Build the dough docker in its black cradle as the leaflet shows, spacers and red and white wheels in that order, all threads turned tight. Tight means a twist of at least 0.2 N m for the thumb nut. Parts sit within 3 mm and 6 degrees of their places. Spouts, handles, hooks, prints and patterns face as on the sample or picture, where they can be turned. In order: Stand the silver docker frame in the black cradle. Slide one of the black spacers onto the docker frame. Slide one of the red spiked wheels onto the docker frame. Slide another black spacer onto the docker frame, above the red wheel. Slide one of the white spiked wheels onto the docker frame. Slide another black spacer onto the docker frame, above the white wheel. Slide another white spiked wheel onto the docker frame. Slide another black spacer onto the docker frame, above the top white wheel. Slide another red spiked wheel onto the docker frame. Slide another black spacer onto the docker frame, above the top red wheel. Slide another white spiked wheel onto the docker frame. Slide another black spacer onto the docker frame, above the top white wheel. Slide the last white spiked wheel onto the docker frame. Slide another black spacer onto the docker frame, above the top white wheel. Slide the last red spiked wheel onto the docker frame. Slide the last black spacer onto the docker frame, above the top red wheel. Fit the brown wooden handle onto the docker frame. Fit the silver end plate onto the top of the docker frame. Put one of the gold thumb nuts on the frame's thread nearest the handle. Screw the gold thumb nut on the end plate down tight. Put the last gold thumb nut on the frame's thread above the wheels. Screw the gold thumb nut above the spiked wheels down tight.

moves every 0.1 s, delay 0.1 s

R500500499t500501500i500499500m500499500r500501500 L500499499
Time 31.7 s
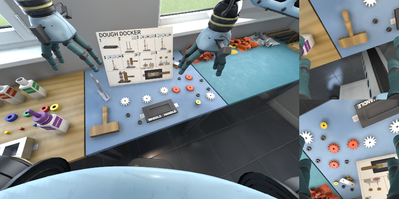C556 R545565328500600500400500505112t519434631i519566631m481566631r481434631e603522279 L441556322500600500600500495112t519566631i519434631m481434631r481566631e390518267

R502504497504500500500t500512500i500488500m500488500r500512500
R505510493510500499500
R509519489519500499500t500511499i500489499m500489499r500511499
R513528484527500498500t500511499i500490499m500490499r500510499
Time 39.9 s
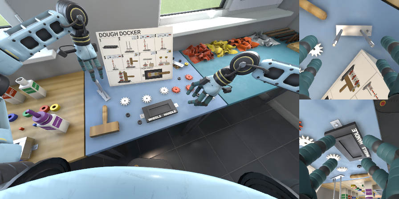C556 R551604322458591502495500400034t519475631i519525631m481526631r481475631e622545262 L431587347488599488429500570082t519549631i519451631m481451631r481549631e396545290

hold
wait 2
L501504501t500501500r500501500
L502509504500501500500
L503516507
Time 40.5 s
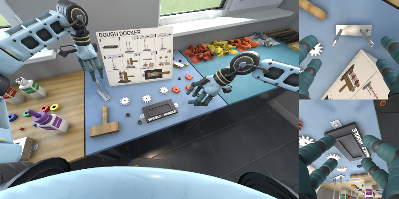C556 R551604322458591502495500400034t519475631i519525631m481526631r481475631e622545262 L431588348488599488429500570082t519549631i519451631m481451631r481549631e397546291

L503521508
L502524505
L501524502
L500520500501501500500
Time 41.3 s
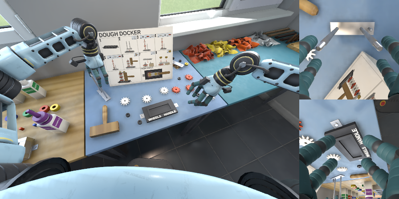C556 R551604322458591502495500400034t519475631i519525631m481526631r481475631e622545262 L432601351488599488430500571082t519550631i519451631m481451631r481549631e398550292

hold
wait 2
Lt500494500i500507500m500507500r500494500
Lt500498500i500503500m500503500r500497500
Lt500495501i500508501m500508501r500492501
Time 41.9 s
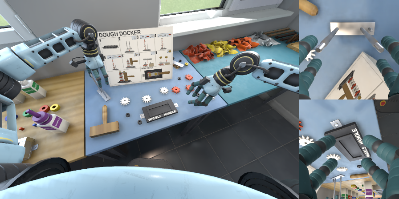C556 R551604322458591502495500400034t519475631i519525631m481526631r481475631e622545262 L432601350488599488430500571077t519547631i519454631m481454631r481547631e398550292

Lt500495500i500505500m500505500r500495500
Li500505500m500505500r500495500
Lt500496500i500499500m500504500r500496500
Lt500499500i500501500m500501500r500499500
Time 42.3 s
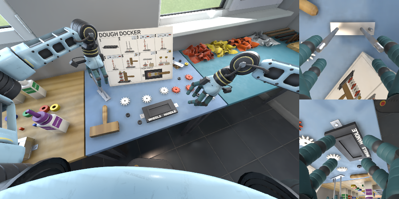C556 R551604322458591502495500400034t519475631i519525631m481526631r481475631e622545262 L432601350488599488430500571069t519543631i519457631m481460631r481541631e398550292

Lt500496500i500508500m500506500r500494500
hold
L500498499t500495500i500509500m500506500r500494500
L500495499t500494500m500505500r500495500
L500489499
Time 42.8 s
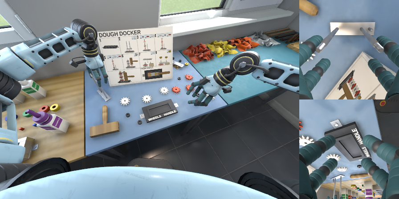C556 R551604322458591502495500400034t519475631i519525631m481526631r481475631e622545262 L432601350488599488430500571067t519542631i519459631m481465631r481535631e398550292

L500484499i500509499
L500481499e503490502
L501481499
L501487499
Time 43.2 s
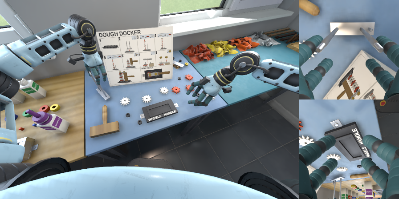C556 R551604322458591502495500400034t519475631i519525631m481526631r481475631e623545262 L432597350488599488430500571067t519542631i519459631m481468631r481533631e398547292

hold
hold
hold
hold
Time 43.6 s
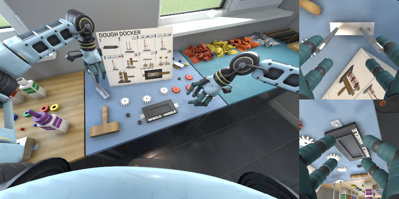C556 R551604322458591502495500400034t519475631i519525631m481526631r481475631e623545262 L432595351488599488430500571067t519542631i519459631m481468631r481533631e398547292

hold
L500498498
hold
L500498498
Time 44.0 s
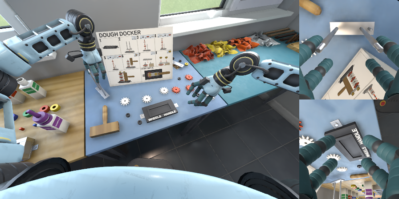C556 R551604322458591502495500400034t519475631i519525631m481526631r481475631e622545262 L432595350488599488430500571067t519542631i519459631m481468631r481533631e398547292

hold
hold
L508498495500505501500
L518498491500511501500
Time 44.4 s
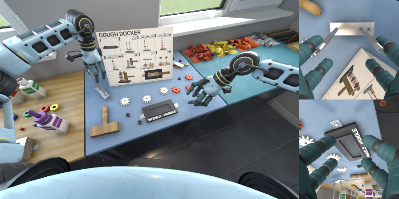C556 R551604322458591502495500400034t519475631i519525631m481526631r481475631e623545262 L432595350488599488430500572067t519542631i519459631m481468631r481533631e398547292

L531498487500519501500
L541498483500526500500
L553498477499534500500
L562498473499541500500
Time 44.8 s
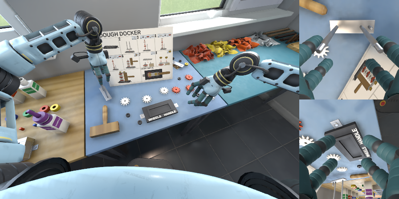C556 R551604322458591502495500400034t519475631i519525631m481526631r481475631e623545262 L443594346485598492450499586067t519542631i519459631m481468631r481533631e402547294

L567498470499545500500
L568498469500546500500
L567498469500546499500
L565498469499546499500e536495516
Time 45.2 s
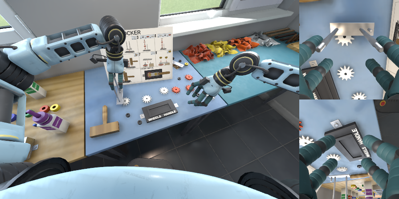C556 R551604322458591502495500400034t519475631i519525631m481526631r481475631e622545262 L466594337482598501501500600067t519542631i519459631m481468631r481533631e411546300

L564498469499547499500
L563498470499547500500
L562498471500547500500
L561498472500546499500
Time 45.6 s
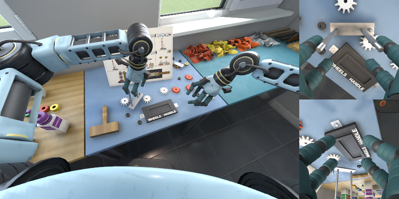C556 R551604322458591502495500400034t519475631i519525631m481526631r481475631e622545262 L489594327484598509555501583067t519542631i519459631m481468631r481533631e425544305

L554498475500541499500
L545498479500535499500
L534498484500527499500
L525498488500520499500
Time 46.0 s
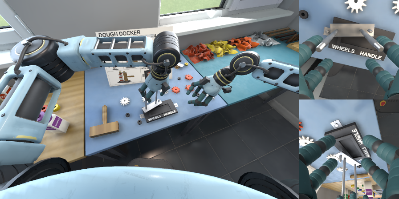C556 R551604322458591502495500400034t519475631i519525631m481526631r481475631e622545262 L508594319490598515588501548067t519542631i519459631m481468631r481533631e437544307

L514498493500512499500
hold
hold
hold
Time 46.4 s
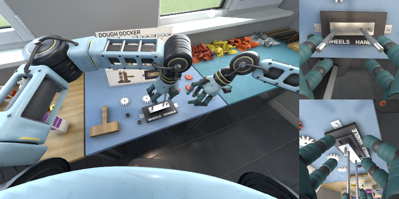C556 R550604322458591502495500400034t519475631i519525631m481526631r481475631e622545262 L513594317493598516594501535067t519542631i519459631m481468631r481533631e440544308

hold
hold
hold
L498499499
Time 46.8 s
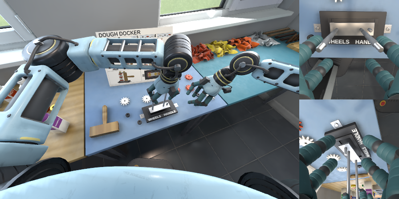C556 R551604322458591502495500400034t519475631i519525631m481526631r481475631e622545262 L513594317493598516594501535067t519542631i519459631m481468631r481533631e440544308

hold
hold
hold
hold
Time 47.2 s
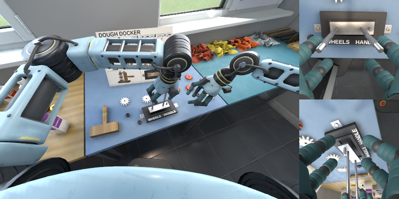C556 R551604322458591502495500400034t519475631i519525631m481526631r481475631e622545262 L513594317493598516594501535067t519542631i519459631m481468631r481533631e440544308

L499500498501501499500
L499501498
L499503498
L499503498501500499500
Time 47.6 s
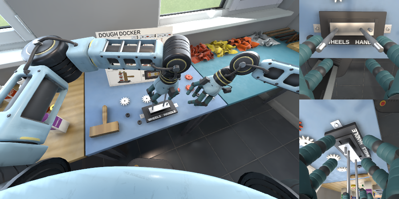C556 R551604322458591502495500400034t519475631i519525631m481526631r481475631e622545262 L513594317494598516594500535067t519542631i519459631m481468631r481533631e439544308

L500503498
L500502498
L499501498500501499500
hold
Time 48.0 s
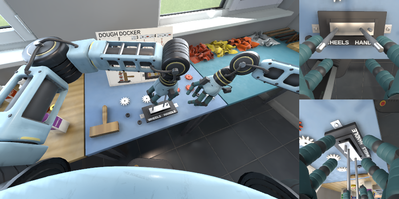C556 R551604322458591502495500400034t519475631i519525631m481526631r481475631e622545262 L513596317495598517594499535067t519542631i519459631m481468631r481533631e439545308

hold
L499498499
hold
hold
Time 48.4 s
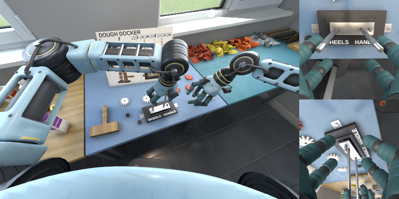C556 R551604322458591502495500400034t519475631i519525631m481526631r481475631e622545262 L513596317495598517594499534067t519542631i519459631m481468631r481533631e439545308

L499500499
hold
L499501499
L499501499
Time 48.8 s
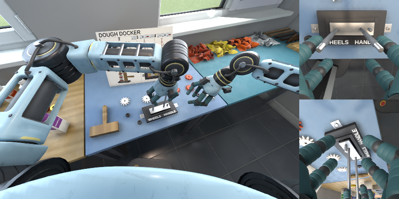C556 R551604322458591502495500400034t519475631i519525631m481526631r481475631e622545262 L513596317495598517594499534067t519542631i519459631m481468631r481533631e439545308

L500501497
L500500496
L501499494
L501498494
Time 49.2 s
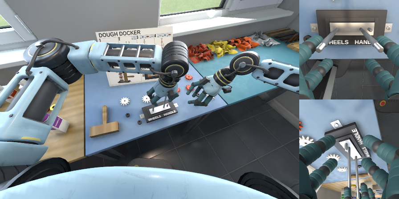C556 R551604322458591502495500400034t519475631i519525631m481526631r481475631e622545262 L513597316495598517594499534067t519542631i519459631m481468631r481533631e439546308

L500498494
L500498495
L500499496500499500500
hold
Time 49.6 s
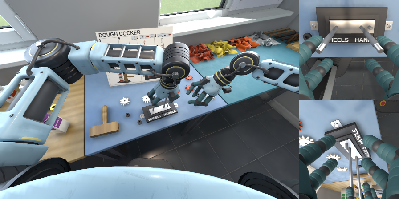C556 R551604322458591502495500400034t519475631i519525631m481526631r481475631e622545262 L514597315495598517594499534067t519542631i519459631m481468631r481533631e440545308

L499499499
hold
hold
L498499500
L498499501
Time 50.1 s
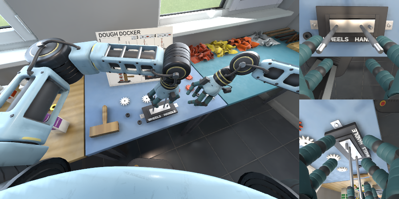C556 R551604322458591502495500400034t519475631i519525631m481526631r481475631e622545262 L514597315495599516594499535067t519542631i519459631m481468631r481533631e440546308

L498499502
L498499502
L498499502
L498499502
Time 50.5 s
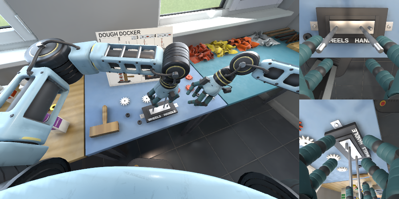C556 R551604322458591502495500400034t519475631i519525631m481526631r481475631e622545262 L513597316495599516594499535067t519542631i519459631m481468631r481533631e440546308

hold
hold
hold
L499500499
L499502499t500496500i500507500
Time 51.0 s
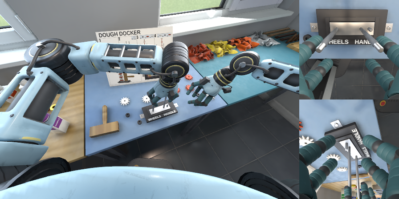C556 R551604322458591502495500400034t519475631i519525631m481526631r481475631e622545262 L513597316495599516594499535067t519542631i519459631m481468631r481533631e439546308

Lt500499500i500502500
Lt500501500i500499500m500499500r500501500
Lt500503500i500497500m500496500r500504500
Lt500505500i500495500m500494500r500506500
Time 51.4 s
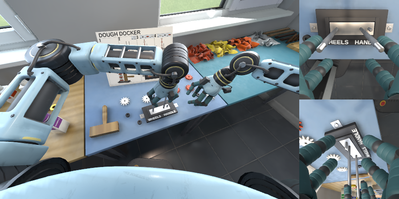C556 R551604322458591502495500400034t519475631i519525631m481526631r481475631e622545262 L513598317495599517594499535070t519544631i519457631m481467631r481534631e439546308

Lt500510500i500491500m500484500r500515500
Lt500505500i500495500
Lt500500499
Lt500497500
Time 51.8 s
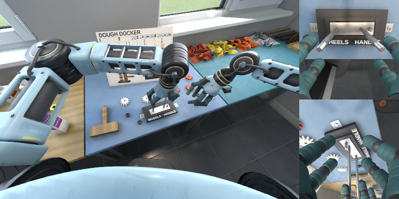C556 R551604322458591502495500400034t519475631i519525631m481526631r481475631e622545262 L513598317495598517594499535083t519550631i519451631m481453631r481547631e439546308

hold
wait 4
L499495499
L499489499500500501500t500495500i500505500m500505500r500495500
L498478499t500489500i500512500m500511500r500489500
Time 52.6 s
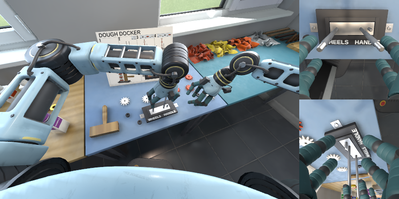C556 R551604322458591502495500400034t519475631i519525631m481526631r481475631e622545262 L513597317495598517594499535081t519548631i519451631m481452631r481548631e440545308

L495470499498499500500t500489500m500511500r500489500
L484468502494493498500t500494500i500511500m500511500r500489500
L470474506488487495500t500503500i500499500m500511500r500489500
L453492512481478490500m500512500r500488500
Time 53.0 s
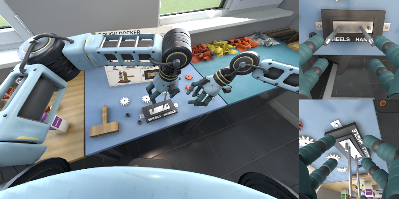C556 R550604322457590502495500400034t519475631i519525631m481526631r481475631e622545262 L510588317495599512592500539059t519538631i519463631m481464631r481536631e435542307

L442512518476471486500t500496499i500504499m500503499r500497499
L438532520474467482500t500491499i500510499m500502499r500498499
L442544520476467480500t500491500i500510500m500504500r500497500
L452544516481471482500t500492500i500507500m500501500r500499500
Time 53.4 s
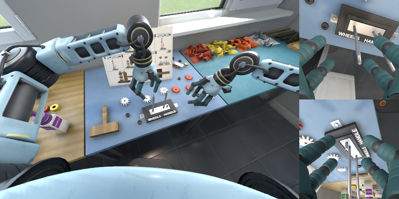C556 R551604322458591502495500400034t519475631i519525631m481526631r481475631e622545262 L492593322514598486574499568053t519535631i519466631m481470631r481529631e411554301

L464535511487478486500t500497500i500504500m500507499r500493499
L479521505493487491500t500496500i500504500m500502500r500498500
L491510502t500495500i500504500
Lt500499500i500501500
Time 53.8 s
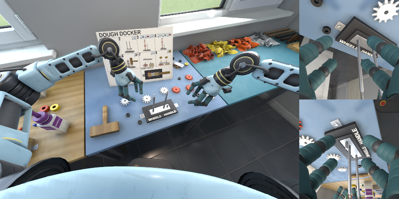C556 R551604322458591502495500400034t519475631i519525631m481526631r481475631e623545262 L481604326535591477555500584041t519529631i519472631m481475631r481525631e400561293

Lt500497499i500506499m500506499r500494499
Lt500499500i500501500m500500501r500500501
Lt500496499i500505499m500504499r500496499
Lt500499500i500499500m500497500r500503500
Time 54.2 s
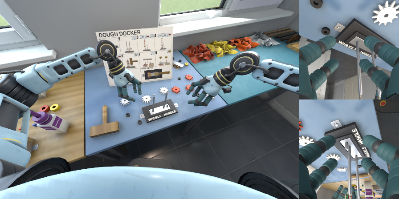C556 R551604322458591502495500400034t519475631i519525631m481526631r481475631e622545262 L481604326536591477554500584033t519525630i519476630m481477631r481523631e400561293

Lm500498500r500502500
L500499498t500501501i500498501
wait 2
L500500499
hold
